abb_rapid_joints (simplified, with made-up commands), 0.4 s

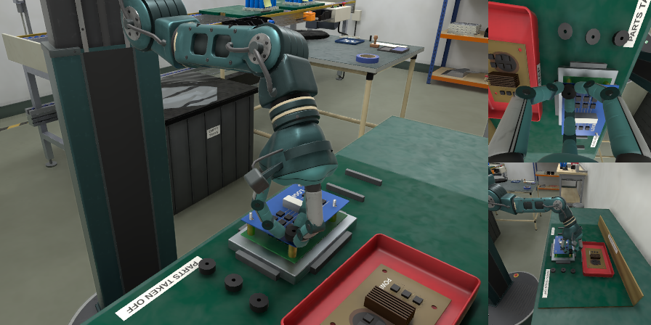R joints -13 10 85 -17 -58 -152, 496 70 83, 0 1 -100, -98 18 0, 21, tips 0 -20 152, 16 9 152, -16 9 152. Torso joints 825. Base. Camera 849 -243 428, -75 49 -46, 55 84 0
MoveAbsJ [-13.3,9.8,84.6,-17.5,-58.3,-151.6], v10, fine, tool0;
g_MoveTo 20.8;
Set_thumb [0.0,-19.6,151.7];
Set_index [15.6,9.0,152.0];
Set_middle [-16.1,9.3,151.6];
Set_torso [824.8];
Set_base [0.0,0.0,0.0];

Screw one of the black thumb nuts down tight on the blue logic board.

MoveAbsJ [-18.8,18.1,72.9,-38.9,-82.7,-100.2], v300, fine, tool0;
g_MoveTo 5.1;
Set_thumb [0.0,-11.8,148.3];
Set_index [4.8,2.3,146.1];
Set_middle [-5.9,3.2,146.3];
